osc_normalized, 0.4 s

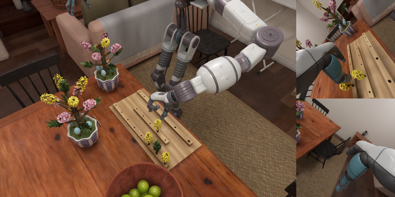R 469 -504 1114, 0 0 -100, 100 0 0, 119, tips 21 -14 152, 30 130 154, 6 130 155. L 607 457 957, 26 2 -97, -17 98 -3, 35, tips 21 -20 153, 22 -96 155, 9 -54 92. Base. Camera 1083 948 1866, -42 -50 -76, -75 66 -1

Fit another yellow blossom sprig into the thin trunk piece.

[0.000, 0.000, 0.000, 0.000, 0.000, 0.000, -1.00, 0.000, 0.000, 0.000, 0.000, 0.000, 0.000, 0.000, 0.000, 0.000, 0.000, 0.069, -0.113, 0.032, 0.006, 0.006, 0.40, 0.000, 0.000, 0.000, 0.000, 0.000, 0.000, 0.000, 0.000, 0.000, 0.000, 0.000, 0.000]
